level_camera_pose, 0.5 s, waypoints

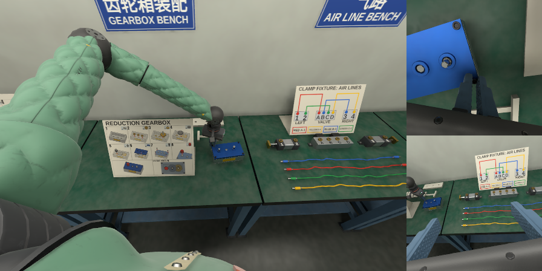R 656 217 107, -17 50 85, 98 -1 20, 110. L 50 700 579, 0 100 0, -94 0 34, 8. Base. Head 16 47. Camera 1588, 0 74 68, 100 0 0
R664554277483550585598499520110 L513675395500600500406500534008 B500500500 E500500

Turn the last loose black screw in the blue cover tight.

L513675395500600500418500558000
